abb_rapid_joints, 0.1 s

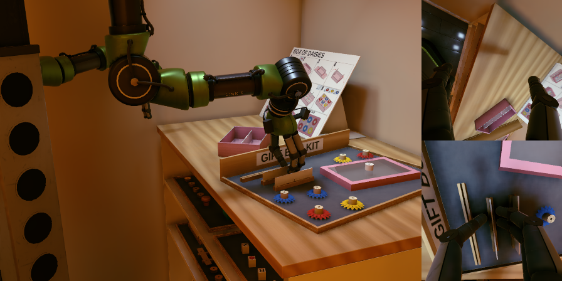R joints 43 -6 98 36 -95 70, 388 -430 37, 12 -16 -98, -42 -90 10, 16, tips 0 -17 145, 12 16 146, -12 16 146. L joints -5 -4 101 23 -39 157, 573 130 109, 33 -17 -93, 88 -29 37, 126, tips 0 75 146, 12 -74 147, -12 -74 147. Torso joints 720. Base. Camera -574 -872 413, 78 55 -28, 57 -82 -3
T_ROB_R: MoveAbsJ [43.4,-5.8,98.5,35.6,-94.8,69.9], vmax, fine, tool0;
T_ROB_R: g_MoveTo 15.6;
T_ROB_R: Set_thumb [0.0,-17.1,145.3];
T_ROB_R: Set_index [11.5,15.6,146.3];
T_ROB_R: Set_middle [-11.5,15.5,146.3];
T_ROB_L: MoveAbsJ [-5.0,-3.8,101.1,23.1,-38.8,157.4], vmax, fine, tool0;
T_ROB_L: g_MoveTo 126.1;
T_ROB_L: Set_thumb [0.0,75.4,145.6];
T_ROB_L: Set_index [11.5,-74.5,146.7];
T_ROB_L: Set_middle [-11.5,-73.9,146.7];
Set_torso [720.3];
Set_base [0.0,0.0,0.0];

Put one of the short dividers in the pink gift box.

T_ROB_R: g_MoveTo 10.8;
T_ROB_R: Set_thumb [0.0,-13.1,145.3];
T_ROB_R: Set_index [11.5,11.6,146.3];
T_ROB_R: Set_middle [-11.5,12.5,146.3];
T_ROB_L: MoveAbsJ [-5.0,-3.9,101.1,23.3,-38.8,157.3], vmax, fine, tool0;
T_ROB_L: g_MoveTo 125.9;
T_ROB_L: Set_thumb [0.0,75.5,144.8];
T_ROB_L: Set_index [11.5,-74.4,146.8];
T_ROB_L: Set_middle [-11.5,-73.4,147.0];
Set_base [0.0,-0.1,0.0];
